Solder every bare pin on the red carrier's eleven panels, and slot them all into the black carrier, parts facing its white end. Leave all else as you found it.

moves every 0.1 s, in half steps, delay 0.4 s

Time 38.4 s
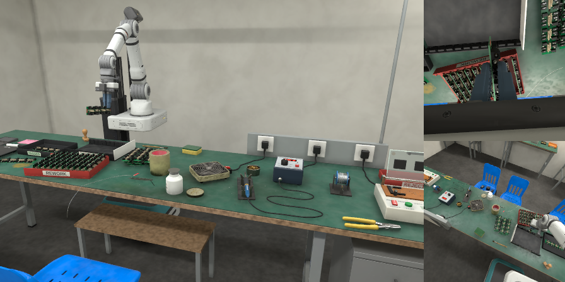C518 R366583645495599485596500470008e380478733

B555500500
B556500500
B557500500
B558500500
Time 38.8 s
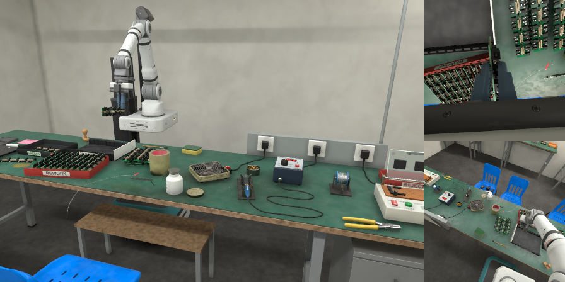C518 R387583639495599485596500470008e400478728

B559500500
B560500500
B561500500
B562500500
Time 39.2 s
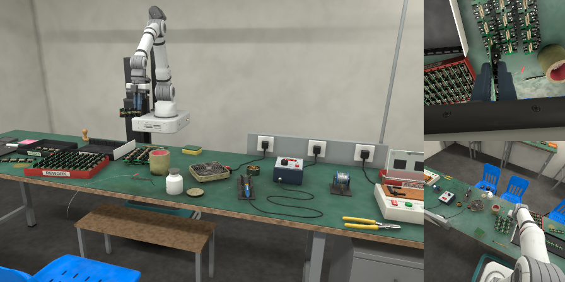C518 R410583633495599485596500470008e423478722

B562500500
B562500500
B562500500
B563500500
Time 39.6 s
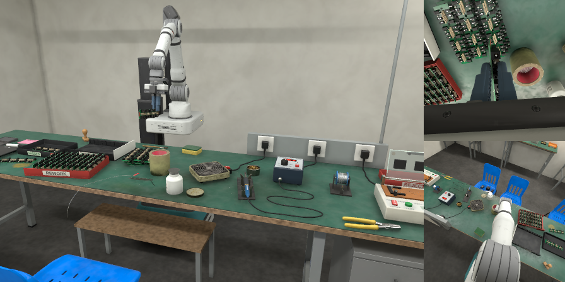C518 R435583626495599485596500470008e448478715

B563500500
B562500500
B562500500
B562500500
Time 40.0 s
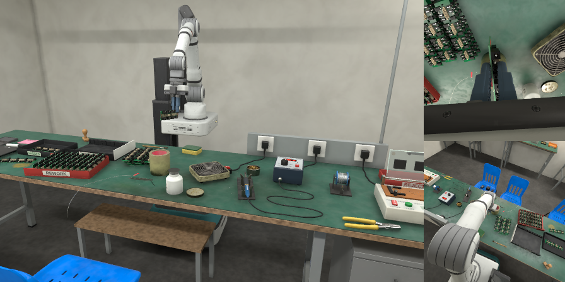C518 R460583620495599485596500470008e474478708

B561500500
B560500500
B559500501
B558500501
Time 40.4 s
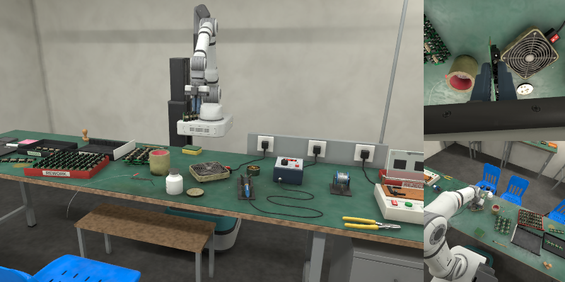C518 R486583613495599485596500470008e500478701

B557500501
B556500501
B555500501
B553500501
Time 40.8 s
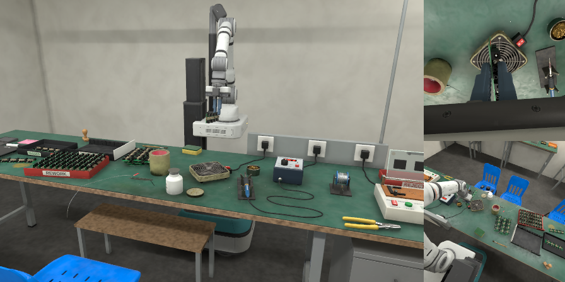C518 R511583606495599485596500470008e525478695

B551500501
B550500501
B548500501
B546500501
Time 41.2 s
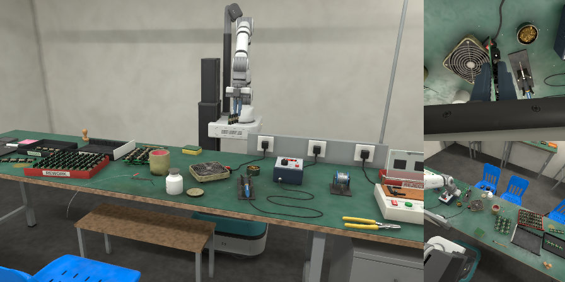C518 R535583600495599485596500470008e548478688

R498498501 B544500501
B542500501
B540500501
R500500500 B537500501
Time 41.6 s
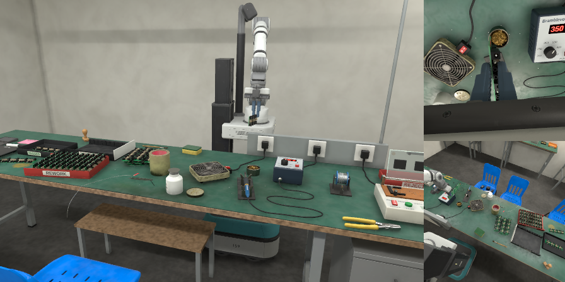C518 R555583594495599485596500470008e569478683

B535500501
B533500501
B530500501
B527500501
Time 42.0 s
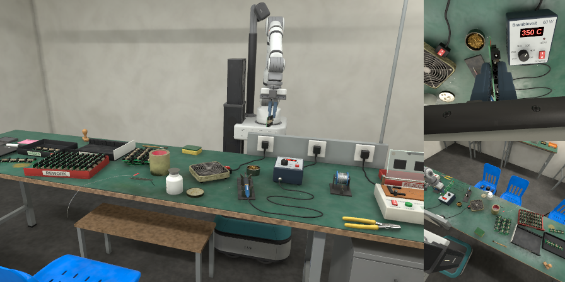C518 R573583590495599485596500470008e586478678

B525500501
B522500501
B519500501
B516500501
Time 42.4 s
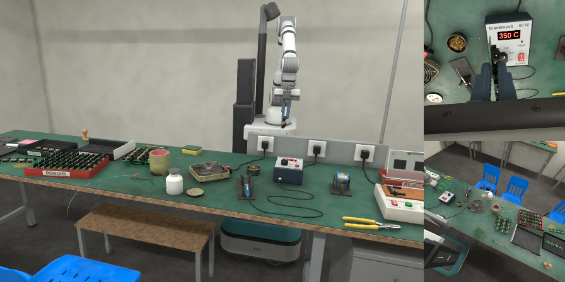C518 R587583586495599485596500470008e600478675

B514500501
B511500501
B508500501
B505500501
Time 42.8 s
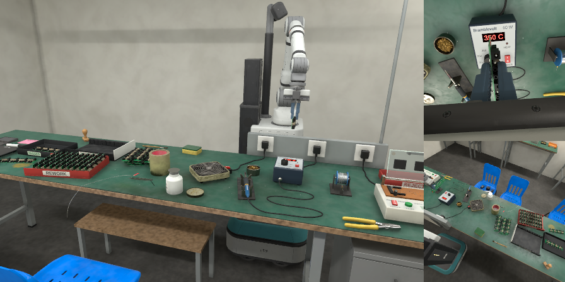C518 R596583584495599485596500470008e609478672

hold
hold
hold
B500500500
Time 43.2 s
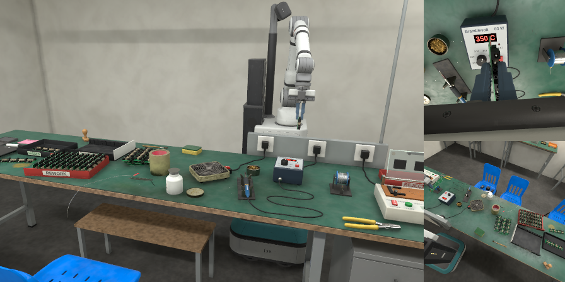C518 R601583582495599485596500470008e614478671

hold
hold
hold
hold
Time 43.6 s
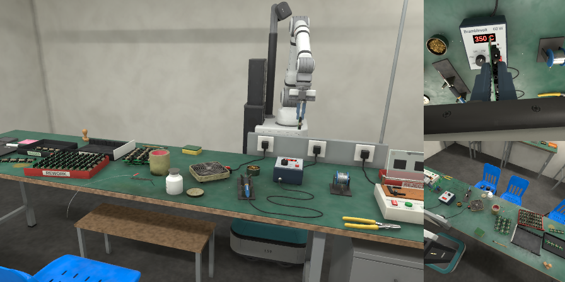C518 R601583582495599485596500470008e615478671

hold
hold
hold
hold
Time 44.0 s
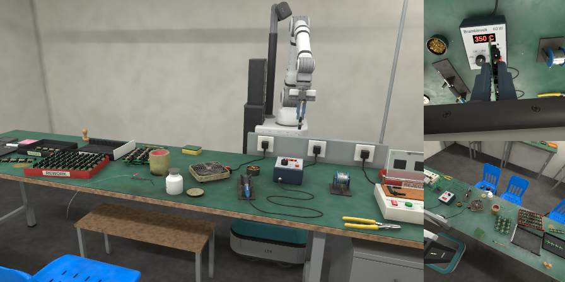C518 R601583582495599485596500470008e615478671

hold
hold
hold
hold
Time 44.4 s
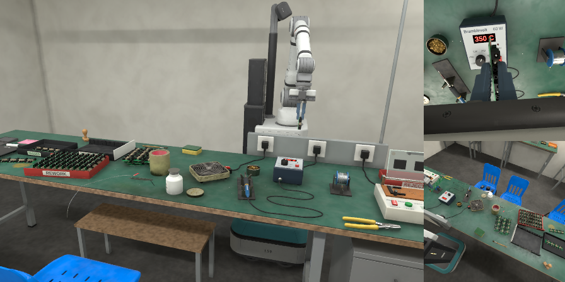C518 R601583582495599485596500470008e615478671

hold
hold
hold
hold
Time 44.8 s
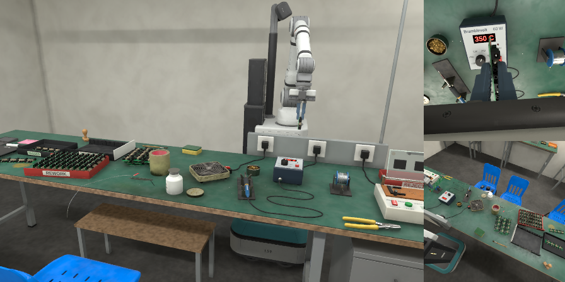C518 R601583582495599485596500470008e615478671

hold
hold
hold
hold
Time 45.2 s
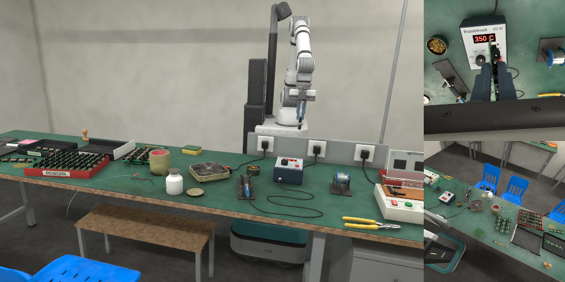C518 R601583582495599485596500470008e615478671

hold
hold
hold
hold
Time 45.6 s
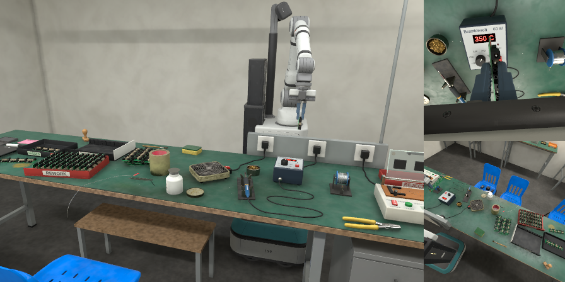C518 R601583582495599485596500470008e615478671

hold
hold
hold
hold
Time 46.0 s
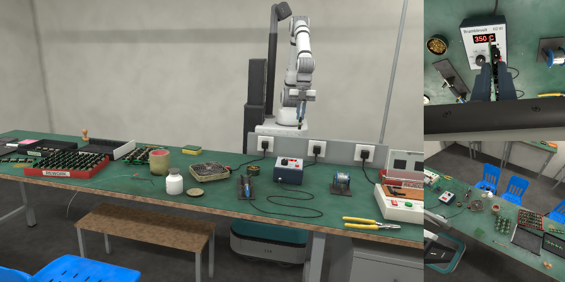C518 R601583582495599485596500470008e615478671

hold
hold
hold
hold
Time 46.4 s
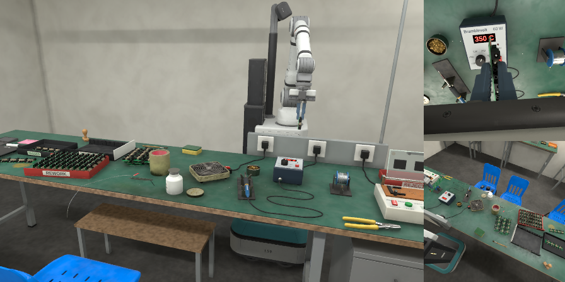C518 R601583582495599485596500470008e615478671

hold
hold
hold
hold
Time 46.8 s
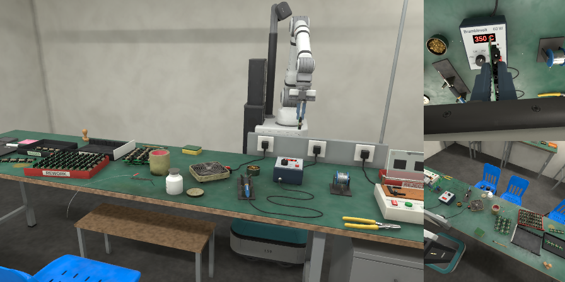C518 R601583582495599485596500470008e615478671

hold
hold
hold
hold
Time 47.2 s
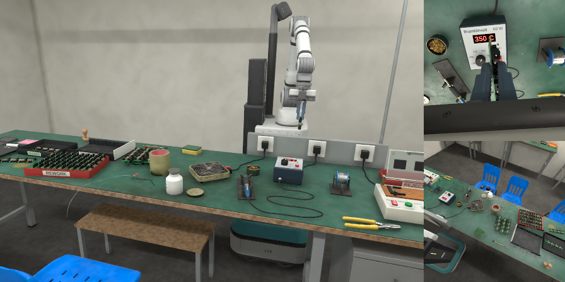C518 R601583582495599485596500470008e615478671

hold
hold
hold
hold
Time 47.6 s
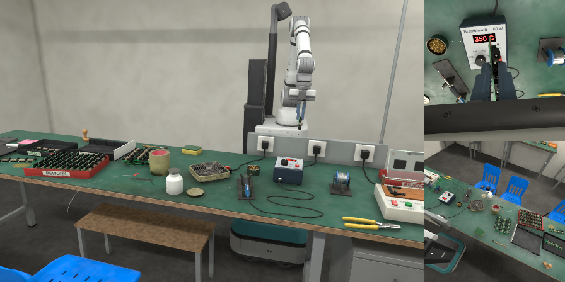C518 R601583582495599485596500470008e615478671

hold
hold
hold
hold
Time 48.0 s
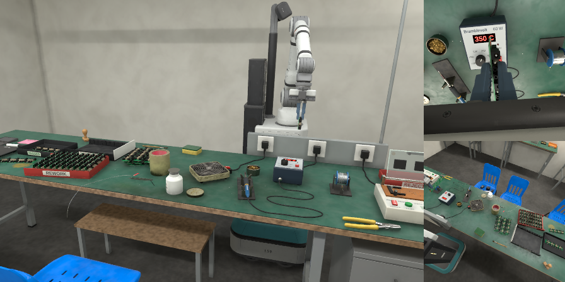C518 R601583582495599485596500470008e615478671

hold
hold
hold
hold
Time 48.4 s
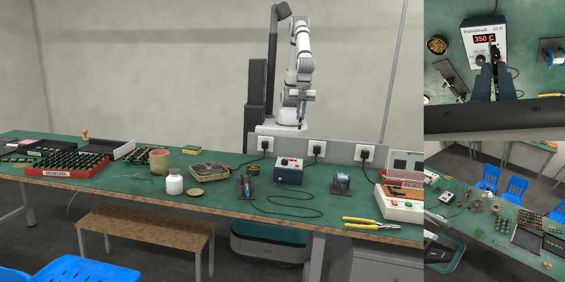C518 R601583582495599485596500470008e615478671

hold
hold
hold
hold
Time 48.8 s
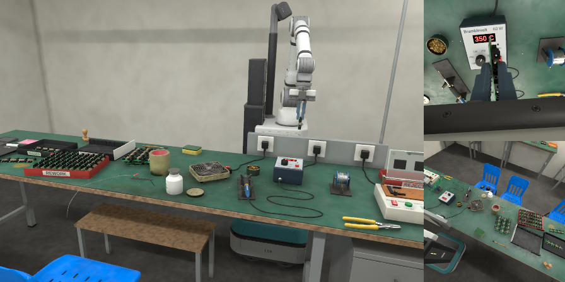C518 R601583582495599485596500470008e615478671

hold
hold
hold
hold
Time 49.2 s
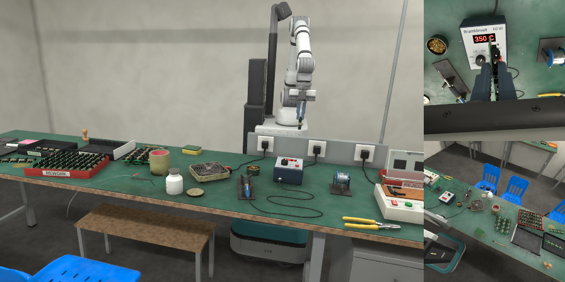C518 R601583582495599485596500470008e615478671

R511520489502500499500
R523540475504500499500
R535560464504500499500
R540568459507500498500
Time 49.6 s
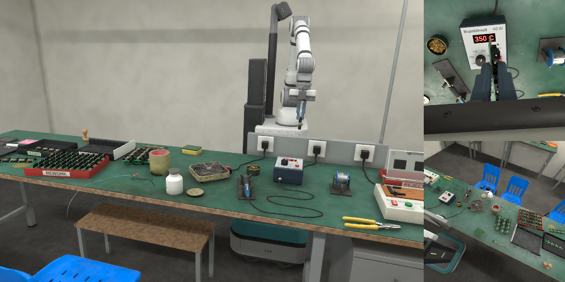C518 R601583582495599485596500470008e615478671

R543572458507500496500
R541574455507500496500
R543572458505502497500
R543572458505502497500
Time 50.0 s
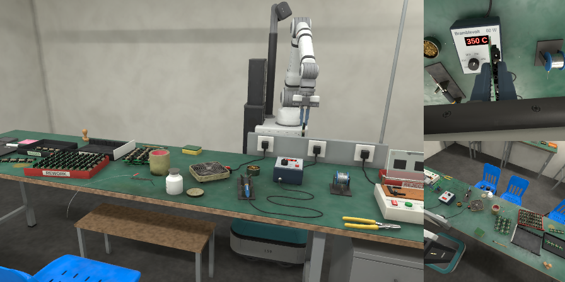C518 R605590578496599488596501470008e615481662

R543572456507500498500
R541570457507500496500
R534558466505500497500
R525542476502500499500
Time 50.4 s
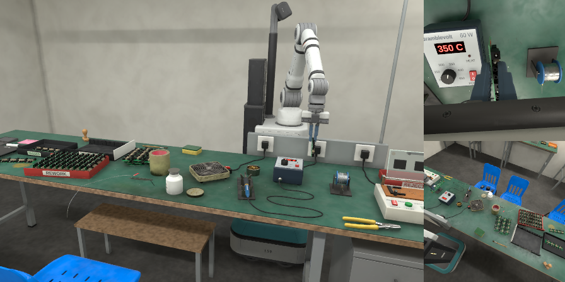C518 R615606569498600494595500470008e617489645

R512522487
R504508495
hold
hold
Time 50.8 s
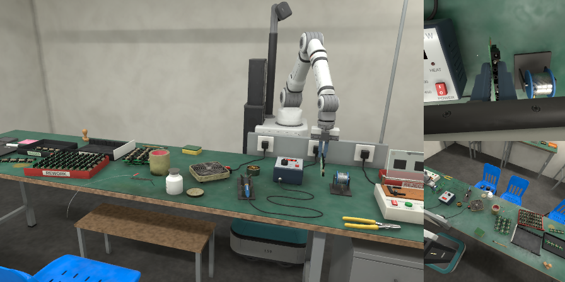C518 R623621560500600499595500470008e620500630

hold
hold
hold
hold
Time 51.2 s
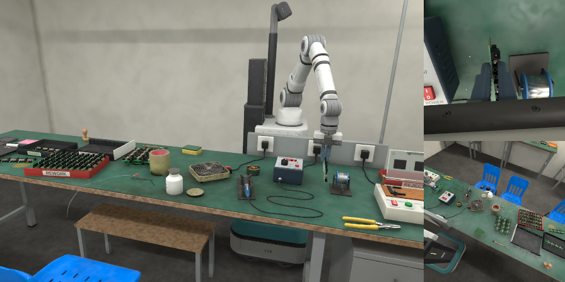C518 R625624558500600500595500470008e621503628

hold
hold
hold
hold
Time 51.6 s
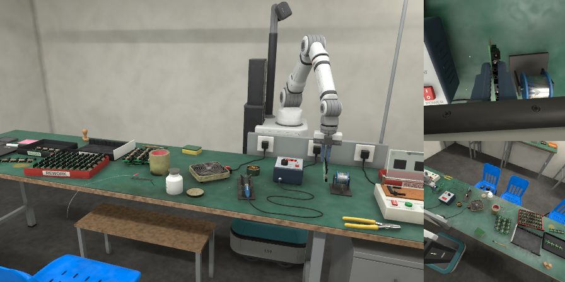C518 R625624558500600500595500470008e621503628

hold
hold
hold
hold
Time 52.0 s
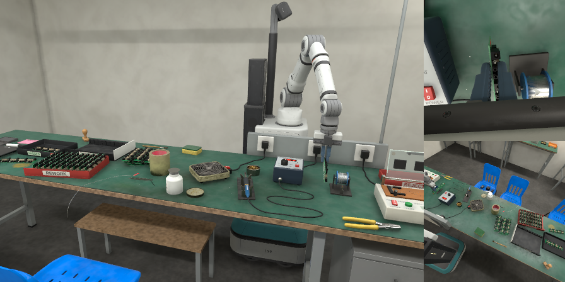C518 R625624558500600500595500470008e621503628

hold
hold
hold
hold
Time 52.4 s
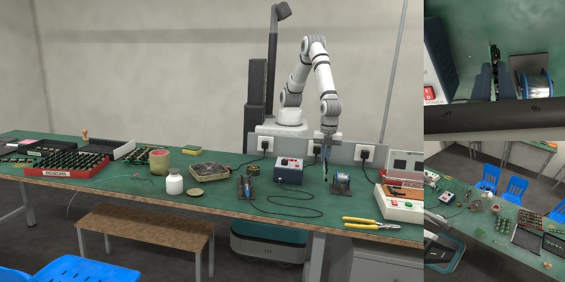C518 R625624558500600500595500470008e621503628

hold
hold
hold
R502504501505500512500
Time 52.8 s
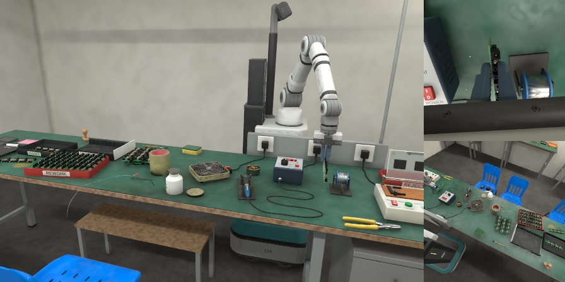C518 R625624558500600500595500470008e621503628

R504510499510500524500
R507514496510500530500
R505514497509500534500
R502512499511500534500
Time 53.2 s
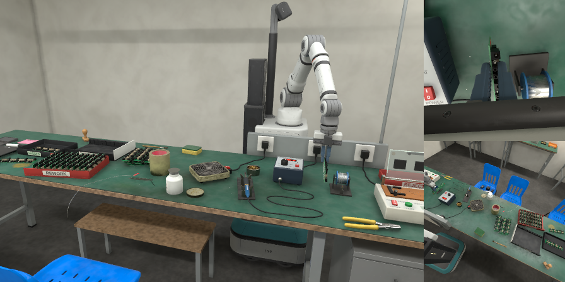C518 R625624558500600500595500470008e621503628

R505512497511500534500
R505512495509500534500
R505510495509498534500
R507512498512498532500
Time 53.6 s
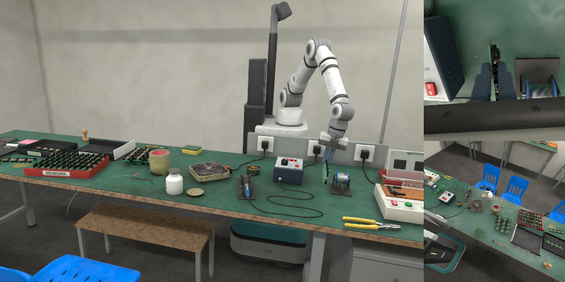C518 R626626558480598507593521470008e628508624

R509516498512500532500
R511528497510500532500
R514538495509500529500
R514540495507500521500
